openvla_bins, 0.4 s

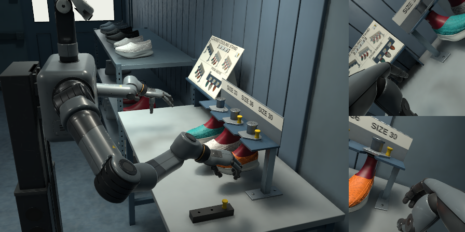R 190 205 1276, 29 76 59, 96 -26 -14, 34, tips 17 21 123, 26 71 125, 6 72 124, -15 73 121. L -69 -45 1898, 28 76 59, -93 36 -3, 96, tips 17 12 122, 29 -105 124, 6 -107 125, -18 -107 121. Base. Camera 834, 2 -92 -38

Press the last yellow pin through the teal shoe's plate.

123 179 124 132 119 133 92 128 128 128 128 128 128 128 128 128 128 128 128 128 128 128 128 128 128 255 128 128 128 128 128 128 128 128 128 128 128 128 128 128 128
